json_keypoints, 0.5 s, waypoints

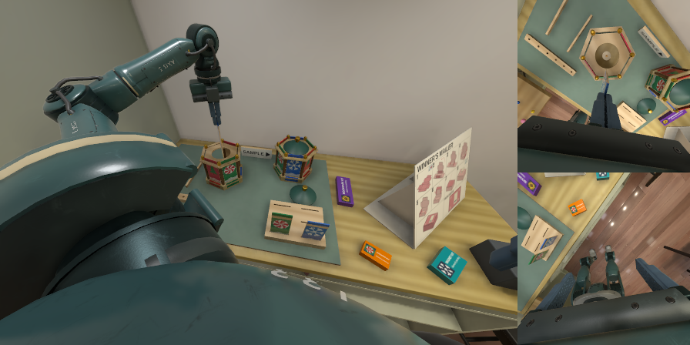R 329 -125 398, 0 0 -100, 0 -100 0, 110. L 333 543 325, 0 1 -100, 91 -42 0, 2. Base. Head 48 44. Camera 84 61 593, 48 54 -69, 74 -67 0
{"right": {"points": [329.5, -125.6, 517.8, 329.5, -60.5, 397.9, 329.5, -190.5, 397.7]}, "left": {"points": [332.9, 542.0, 445.2, 342.9, 538.5, 325.2, 323.3, 547.6, 325.2]}, "base": [0.0, 0.0, 0.000], "head": [0.838, 0.766]}

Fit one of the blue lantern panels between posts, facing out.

{"left": {"points": [304.2, 642.9, 437.3, 311.9, 637.8, 317.3, 296.2, 650.1, 317.4]}, "base": [0.0, -0.1, 0.000]}
